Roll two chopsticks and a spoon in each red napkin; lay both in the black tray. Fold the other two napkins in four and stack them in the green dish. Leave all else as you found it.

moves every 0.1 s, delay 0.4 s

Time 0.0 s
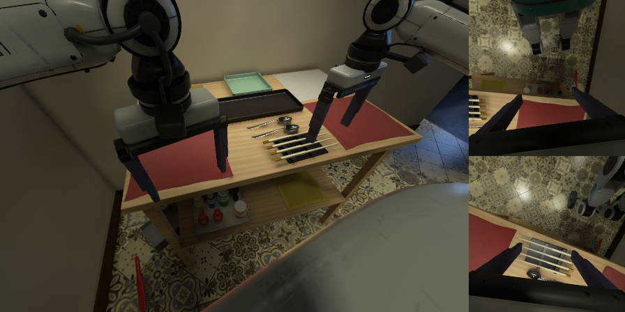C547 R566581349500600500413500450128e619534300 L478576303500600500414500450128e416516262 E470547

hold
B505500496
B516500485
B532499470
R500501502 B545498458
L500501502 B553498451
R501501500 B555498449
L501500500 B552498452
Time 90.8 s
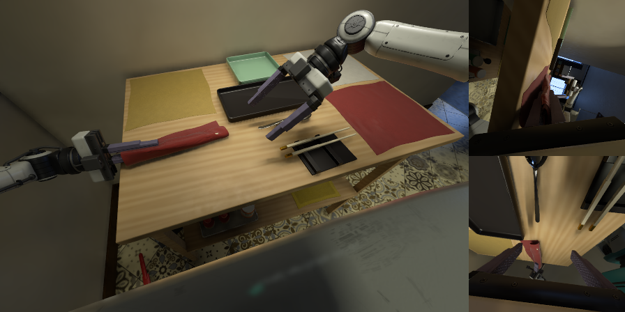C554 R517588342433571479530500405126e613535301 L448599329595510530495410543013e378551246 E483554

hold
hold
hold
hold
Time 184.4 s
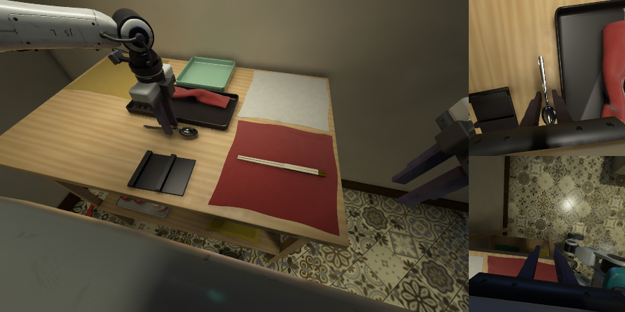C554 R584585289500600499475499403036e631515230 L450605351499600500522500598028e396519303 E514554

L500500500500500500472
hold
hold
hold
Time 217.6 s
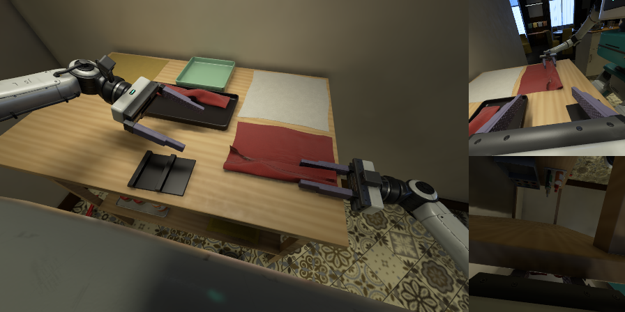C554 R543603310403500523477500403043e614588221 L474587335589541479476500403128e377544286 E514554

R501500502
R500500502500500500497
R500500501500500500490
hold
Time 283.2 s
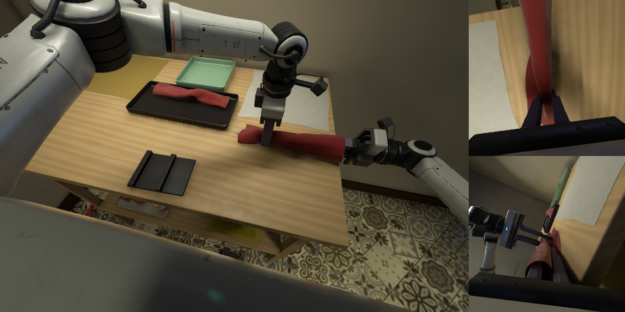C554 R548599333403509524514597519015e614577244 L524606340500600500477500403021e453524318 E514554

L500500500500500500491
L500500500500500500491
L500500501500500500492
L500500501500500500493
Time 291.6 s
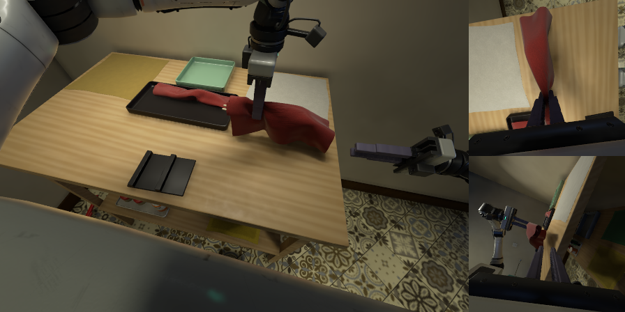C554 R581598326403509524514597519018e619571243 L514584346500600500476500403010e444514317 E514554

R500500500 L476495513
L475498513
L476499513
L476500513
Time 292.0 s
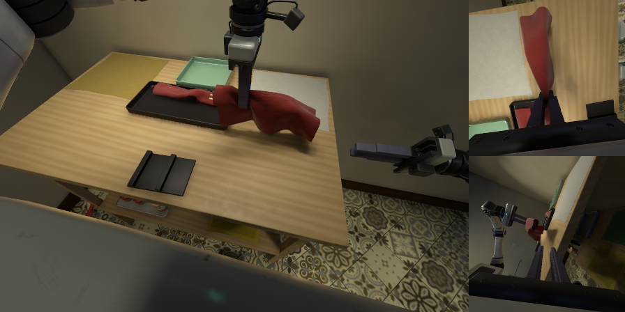C554 R581598326403509524514597519018e619571242 L504579352500600500477500403010e438512316 E514554

L475500513
L475500513
L475499513
L475499513
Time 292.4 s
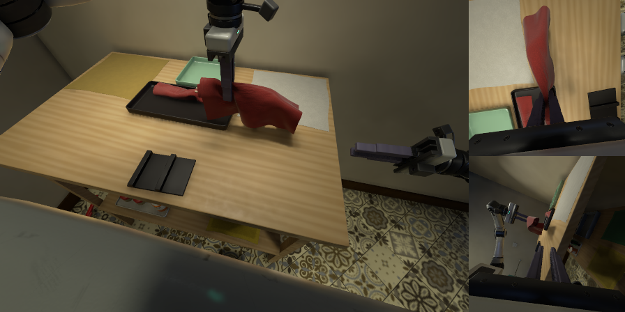C554 R581598326403509524514597519018e619571242 L494579358500600500477500403010e431513316 E514554

L475499513
L476499513
L475499513
L475500513
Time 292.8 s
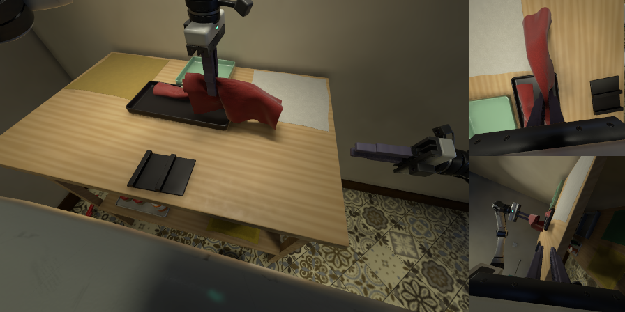C554 R581598326403509524514597519018e619571242 L482579364500600500477500403010e425514315 E514554

L475500513
L476499512
L475499513
L475499513
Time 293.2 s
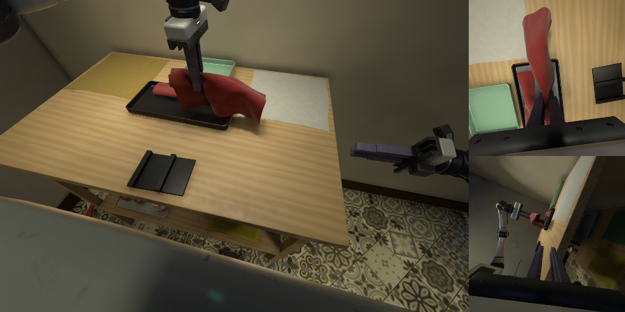C554 R581598326403509524514597519018e619571242 L472579369500600500477500403010e420515314 E514554

L476500513e496499499
L476500513
L476500513
L476503513
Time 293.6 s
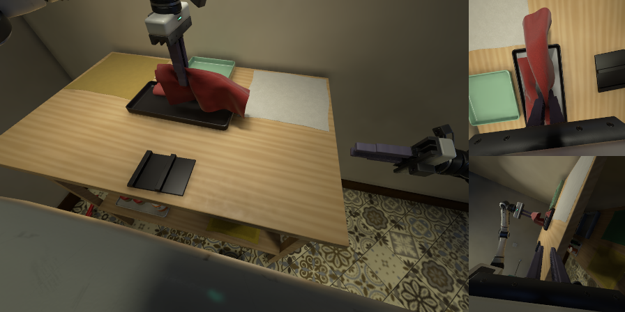C554 R581598326403509524514597519018e619571242 L462578374500600500477500403010e418516314 E514554

L478505513
L480508513
L485512510
L489515506
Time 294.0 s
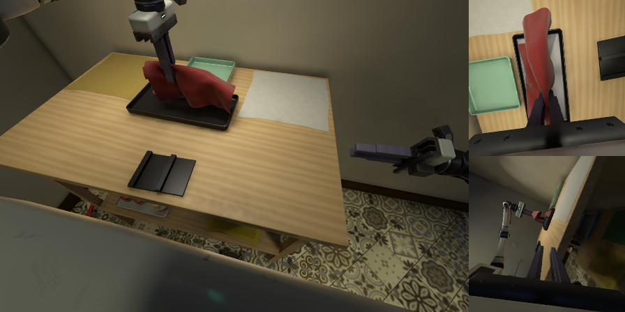C554 R581598326403509524514597519018e619571243 L450579381500600500477500403010e416518314 E514554

L494513503
L498509500
hold
L501501500
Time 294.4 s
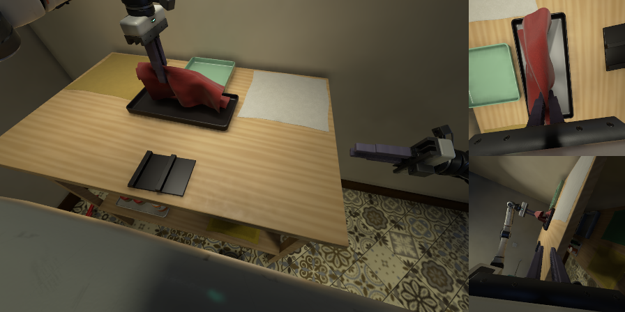C554 R581598326403509524514597519018e619571243 L444584384500600500477500403010e417520314 E514554

hold
hold
hold
hold
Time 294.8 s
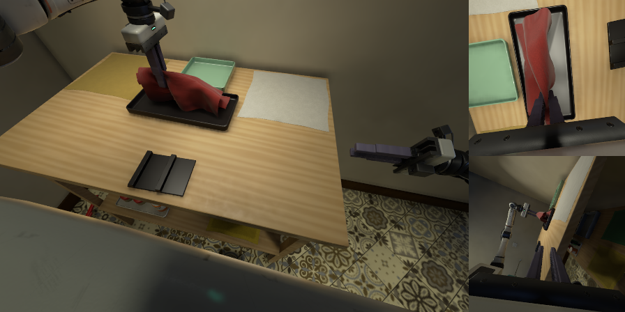C554 R581598326403509524514597519018e619571243 L443587385500600500477500403010e416522315 E514554

hold
hold
hold
hold
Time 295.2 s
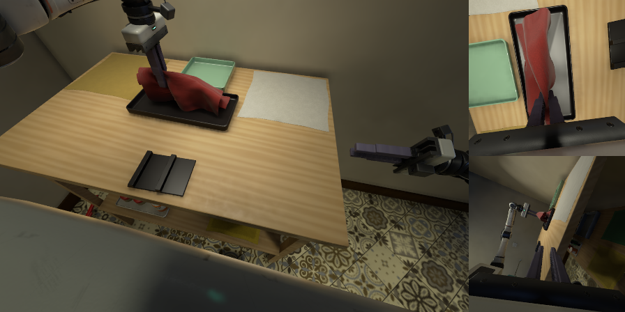C554 R581598326403509524514597519018e619571243 L443587385500600500477500403010e416522315 E514554

L500501499
L500502498
L499504496
L499506495
L499507494
L499507494499501500500
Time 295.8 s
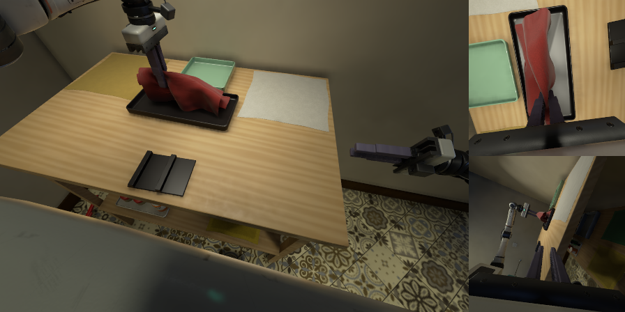C554 R581598326403509524514597519018e619571243 L443588385500600500477500403010e415522314 E514554

L499507494
L499507494500501500500
L499507494
L499506494500501500500
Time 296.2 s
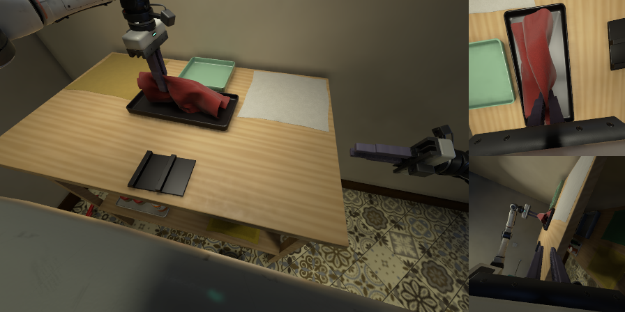C554 R581598326403509524514597519018e619571243 L443590382500600500476500403010e413523313 E514554

L498506494500502500500
L499507494
L499507493499501499500
L499507493499501500500
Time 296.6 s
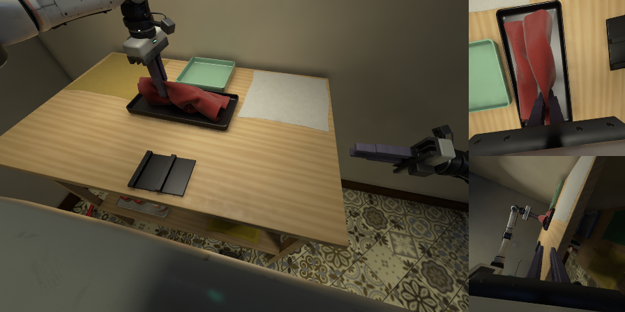C554 R581598326403509524514597519018e619571243 L442593380500600500475500403010e409524312 E514554

L499507494500502500500
L499507495
L499507496
L499508497
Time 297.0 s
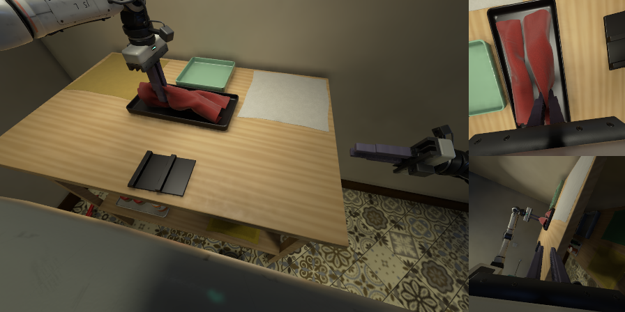C554 R581598326403509524514597519018e619571243 L442597377500600499473499404010e406525311 E514554

L499508498
L499508498
L499506498
L500504499
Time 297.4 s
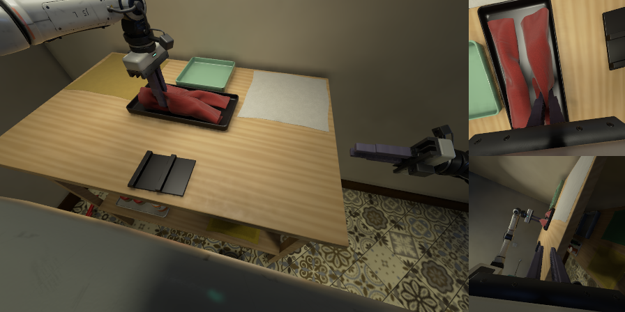C554 R581598326403509524514597519018e619571243 L441599375500600500472500404010e405526310 E514554

hold
L500500500
hold
hold
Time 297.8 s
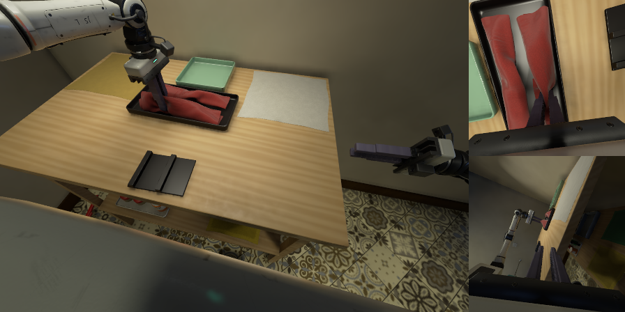C554 R581598326403509524514597519018e619571243 L441603374500600500472500404010e404527310 E514554

L500500501500500500510
L501500503500500500513
L501500504
L501500504500500500513
L501500505
L502500505500500500508
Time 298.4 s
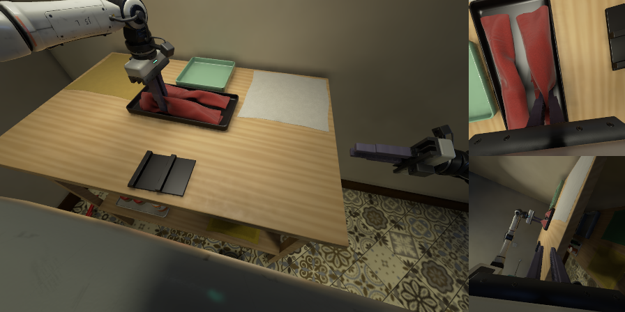C554 R581598326403509524514597519018e619571243 L441603375500600500472500404010e404527310 E514554

L502500505
L501500505500500500507
L501500505
L501500505
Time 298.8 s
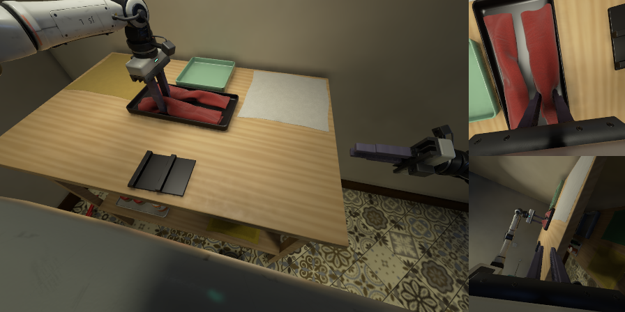C554 R581598326403509524514597519018e619571243 L441603377500600500472500404038e406528311 E514554

L501498503
L500496502
L500492502
L501489502500500500503
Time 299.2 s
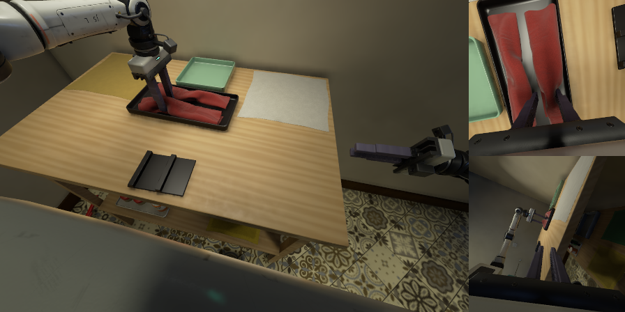C554 R581598326403509524514597519018e619571243 L442603379500600499472499404046e409528313 E514554

L501488501
L501488501
L500487501501499500500
L500487501500498500500
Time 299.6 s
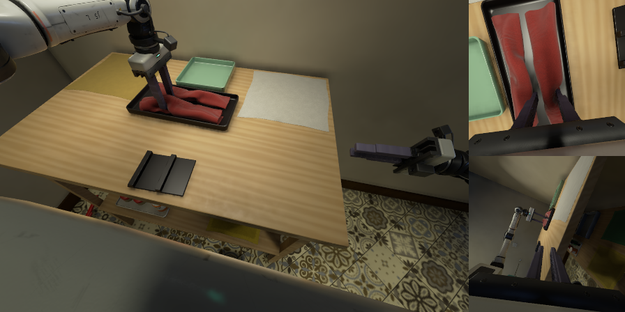C554 R581598326403509524514597519018e619571243 L442600380500600499472500404046e410527313 E514554

L500488500500498500500e502492500
L500488500500498500500e501492499
L499488500e501493499
L500489500500498500500
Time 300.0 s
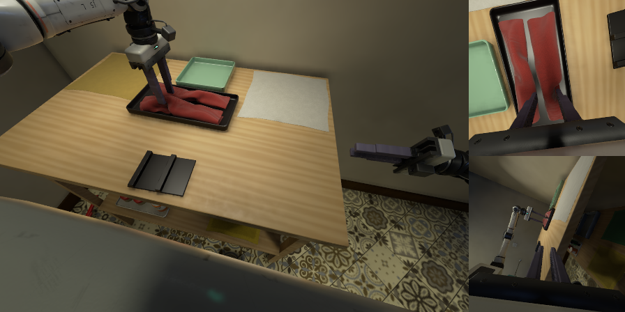C554 R581598326403509524514597519018e619571243 L442595380500600500473500404049e410525313 E514554

L500492500
L500494500
hold
hold
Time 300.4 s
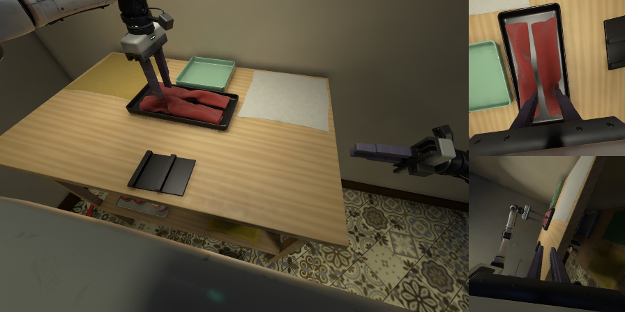C554 R581598326403509524514597519018e619571243 L442589380500600500475500403049e410521312 E514554

hold
R500499501501498499500 L503500500
R499498502502497497500 L507500499500500500497
R499496503503496494500 L512501498
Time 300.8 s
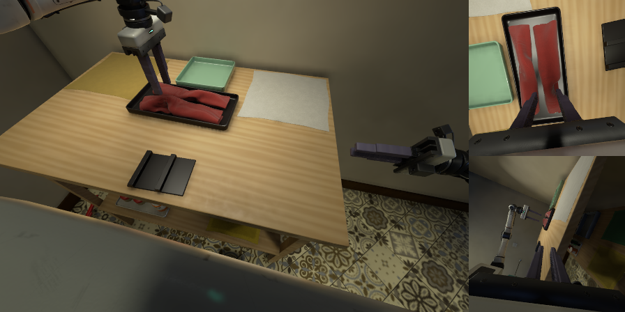C554 R581598326403509524514597519018e619571243 L442587380500600500476500403049e410520312 E514554

R499494503503494491500 L516501497
R499492505504492490500 L519500496
R499493506505492490500 L520500496500500500495
R499494505505492490500 L520501497
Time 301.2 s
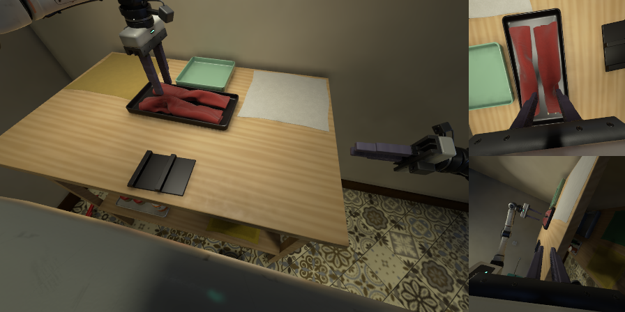C554 R581598326403511522515597521018e619570244 L444587380500600500476500403049e411520312 E514554

R499493505505492490497 L520501497500500500497
R499494506505493489500 L520500496
R499495506505493489500 L520500496
R498496506504492490500 L520500496
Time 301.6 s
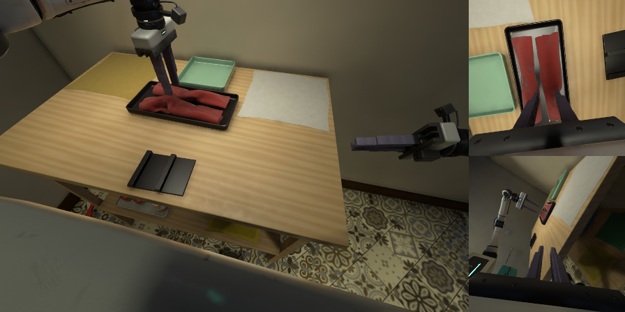C554 R581595328404525512527591530018e617564253 L452587378500600500476500403041e415520314 E514554

R497497507504492490500 L519501497500500500495
R497500508505492490500 L519501497
R497501507505492490500 L520500496
R496502508505493489500 L521500496
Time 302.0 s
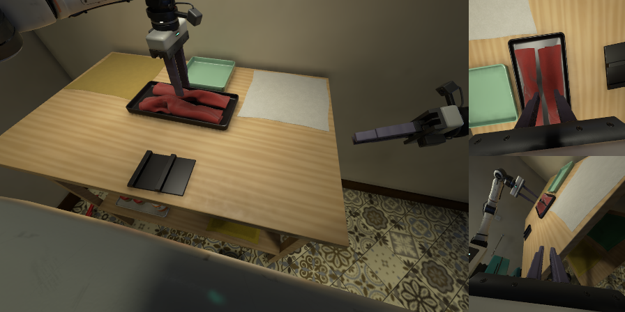C554 R580592331408539503537584540015e615557260 L461588377500600500476500403038e419520315 E514554

R496502509505493489500 L520501496500500500495
R496502509505492490500 L519501496
R496502509504492490497 L519501497
R497503509504492490500 L520501497
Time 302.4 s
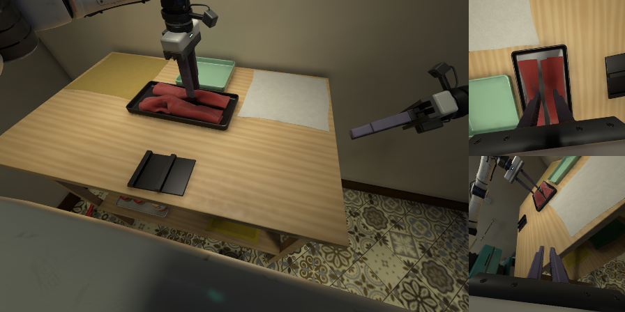C554 R579592333414551496543576550015e611553265 L469588375500600500477500403033e423520316 E514554

R497502509505493490500 L520500496500500500495
R497502509505493489500 L520500496
R497502508505492489500 L521500496500500500497
R496502509505492490500 L520501497
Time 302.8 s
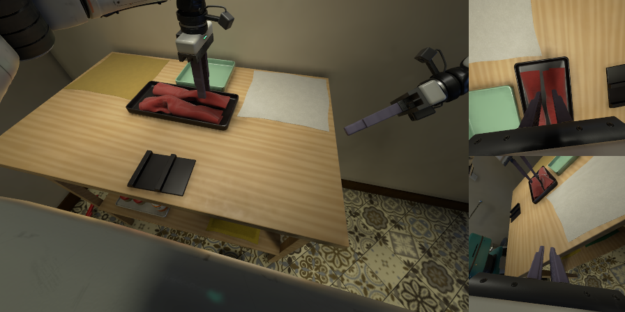C554 R577593337424564491547565560015e606548272 L477588374500600500477500403028e428520317 E514554

R497502510505493490500 L519501497
R498502510505493490500 L519500496
R497502510505492490503 L520500496500500500495
R497501510505492489500 L519502498
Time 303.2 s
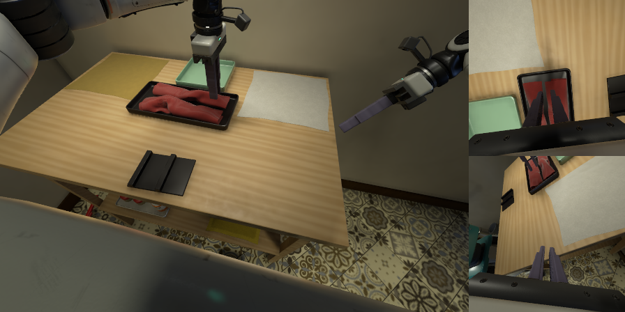C554 R576594341436576488549552570012e601543276 L486588372499600500477500403020e435520318 E514554

R497501510505492489500 L519504498
R498501510505493490500 L518506499
R498501510504493490503 L518507501501500500497
R498501510504492490495 L517509502
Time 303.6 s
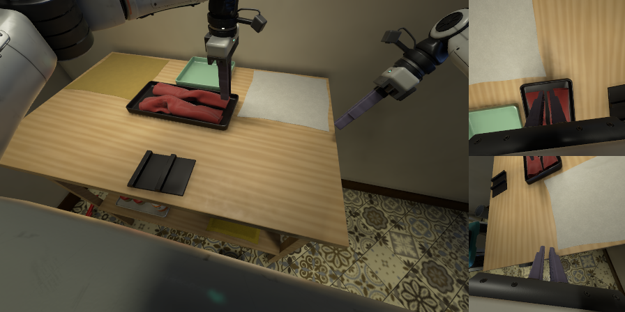C554 R575595346452587488547538580012e595539280 L496589371499600500477500403015e443521318 E514554

R497501510505492490494 L517511503
R497501510505492490500 L516511503
R498503510505493490500 L516511502500500500497
R497506510505493490500 L513513502
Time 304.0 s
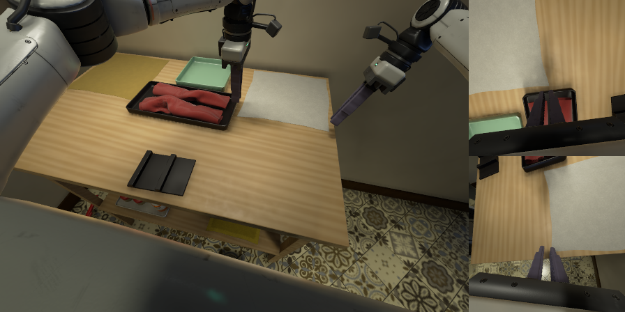C554 R574595350465593489543527586015e591537282 L503591370499600500477500403012e449522318 E514554

R497510510505492490500e496498502 L511514502
R497515508505492490500 L508515502
R497517507504493491500 L505515501
R498515505503495493500 L502512501
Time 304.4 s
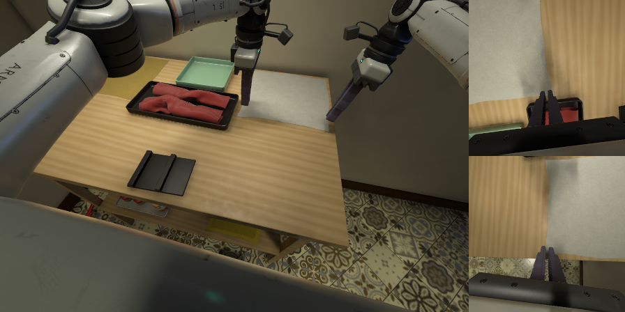C554 R573596354481598493535514592008e588535284 L510595371499600500477500403007e458526317 E514554

R498510503502497496500 L501508501
R500505501501499498500 L500504500
hold
hold
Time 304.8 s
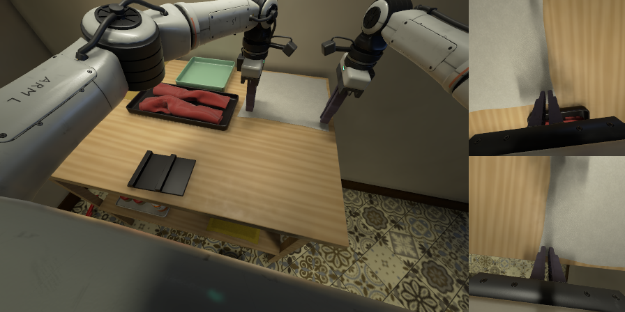C554 R571602358496600498526503597008e586536285 L513602372499600500477500403007e464531316 E514554

hold
R499501500 L501501500500500499500
R499503500 L501503500
R499504500 L500504500
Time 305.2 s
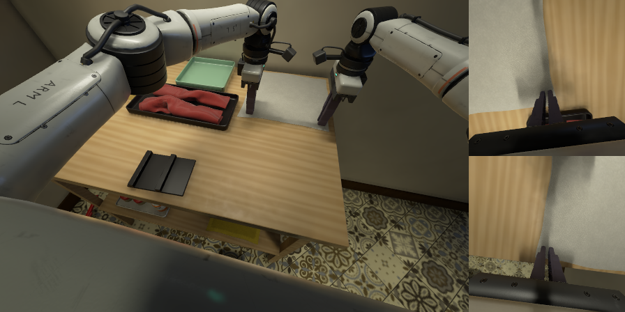C554 R571604358500600500523500597008e586537285 L513604372499600500477500403007e464532316 E514554

R500503500 L500503500
hold
hold
hold
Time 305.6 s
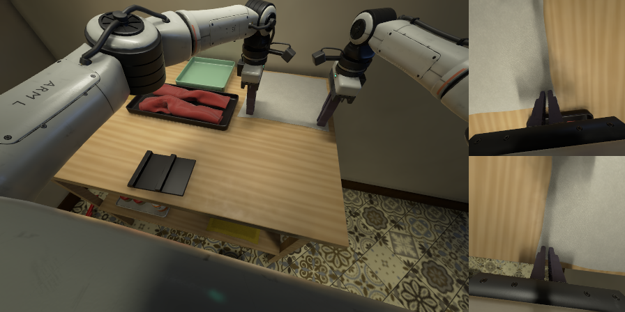C554 R571605358500600500523500597008e586538285 L514605372500600500477500403007e464532316 E514554

hold
R500501500 L500502500
L500503500
R500501500 L500503500
R500501500
hold
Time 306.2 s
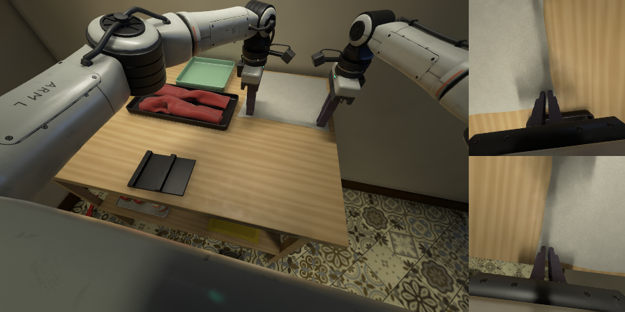C554 R571606358500600500523500597008e585538285 L514606372500600500477500403007e464533316 E514554

R500502499 L500503499
R499502497500500501500 L499503497
R499502495 L499503495
R499502494 L499503494
R498502492 L498503492
R497502490 L497503489
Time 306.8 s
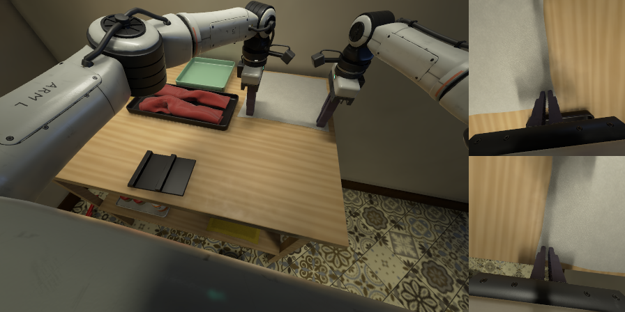C554 R571606358500600500523500597008e587538284 L514606372500600500477500403007e463532317 E514554

R497503487 L496503487
R497503484 L495503485
R496503482 L495503482
R496503480 L495503480499500500500
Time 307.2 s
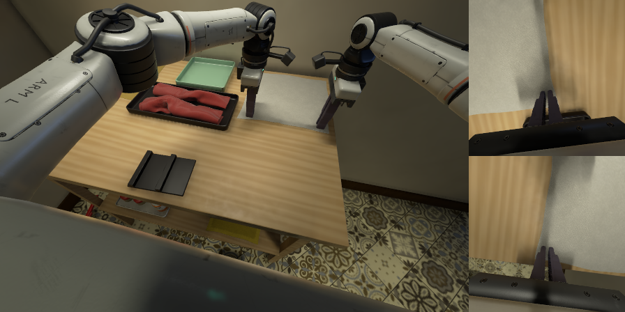C554 R570606355500600500523500597008e591539282 L513606369500600501477501403007e458531318 E514554

R495503478 L494503478
R495503477 L494503477
R495502476 L493503476
R495502475 L493504476
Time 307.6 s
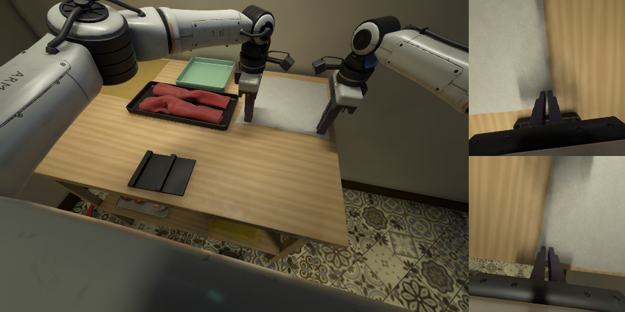C554 R568606349500600501523499597008e598539278 L512606362500600501477501403007e450529319 E514554

R494503476 L494504476
R494503477 L494504477
R495503479 L494504479
R496503481 L494504481
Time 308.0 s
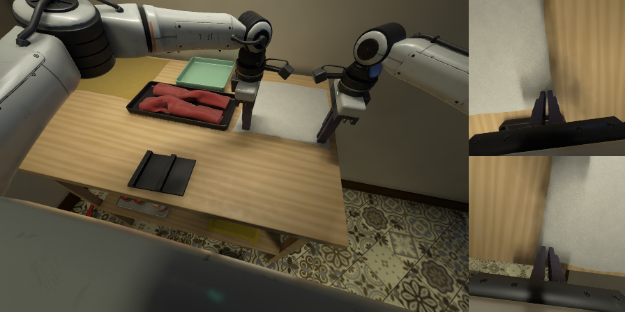C554 R566606339500600501523499597008e606540273 L509606353500600500477501403007e442527319 E514554

R496503483 L495504483
R497503485 L496504485
R498503488 L496504487
R498502490 L497503490
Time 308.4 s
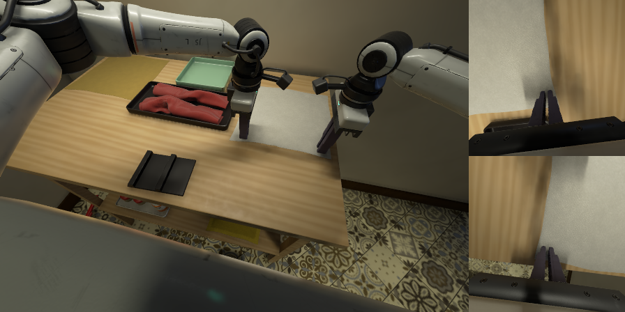C554 R564606330500600501523499597008e610541269 L507606344501600501477501403007e437525319 E514554

R498502492 L498503492
R498502494 L498503494
R499502496 L498503496
hold
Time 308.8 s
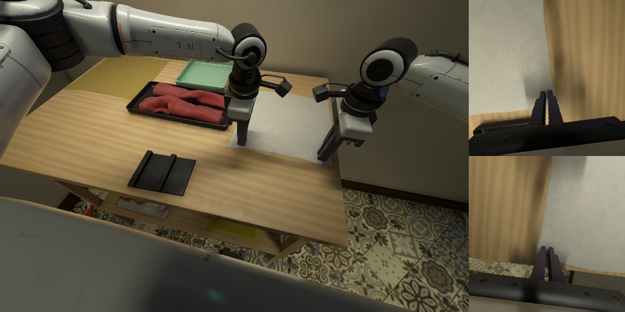C554 R563606325500600501523499597008e612542267 L506606339500600500477500403007e434525319 E514554

hold
hold
R500499499 L499500499
R500496500500500500506 L500497500500500500506
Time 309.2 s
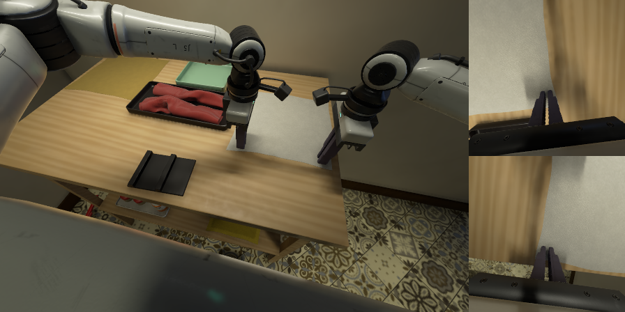C554 R562606322500600500523500597008e613542266 L505606336500600500477500403007e433524319 E514554

R502493506 L501493506
R504492511500500500515 L503492512500500500515
R505494517 L504494517
R505497520500500500510 L505497521500500500510
R506498522500500499500 L506498522
R507498522500500499505 L506499522500500500506
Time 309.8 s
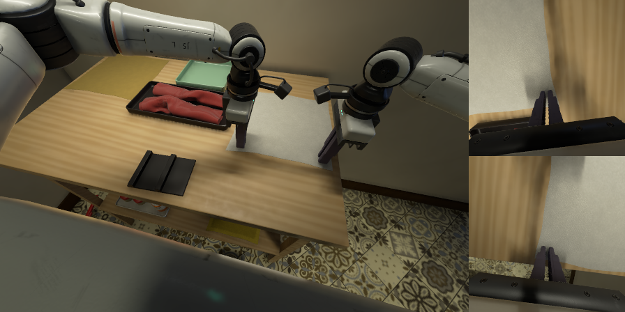C554 R563604324499600500523500597021e612541267 L505604338500600500477500403021e434523319 E514554

R507499522 L505499522
R506499521 L506499522
R506500521 L506500522
R506501522 L505502522
